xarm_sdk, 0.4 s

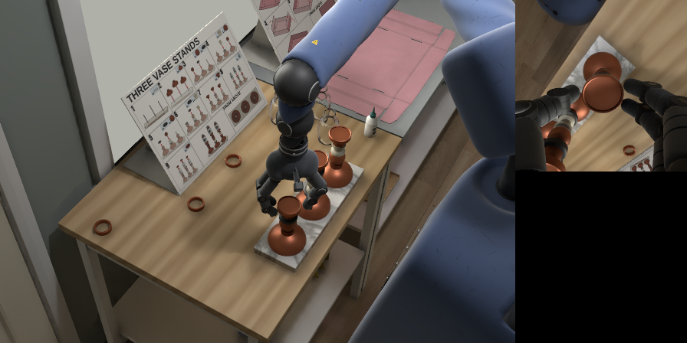R 534 -75 162, 0 0 -100, 61 80 0, 58, tips 0 -41 177, 15 40 178, -15 40 178. Base. Camera -178 660 1399, 50 -45 -74, -66 -75 1
arm.set_servo_cartesian([533.9, -74.9, 161.8, -179.8, -0.1, 142.7])
arm.set_gripper_position(322)
arm.move_thumb(0.0, -40.5, 176.7)
arm.move_index(15.2, 39.5, 178.0)
arm.move_middle(-15.2, 39.8, 178.2)
base.move(0.0, 0.0, 0.0)

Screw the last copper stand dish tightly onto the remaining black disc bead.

arm.set_servo_cartesian([533.9, -75.2, 161.6, -179.8, -0.2, 188.8])
arm.set_gripper_position(326)
arm.move_thumb(0.0, -41.0, 176.7)
arm.move_index(15.2, 39.4, 178.0)
arm.move_middle(-15.2, 40.2, 178.2)
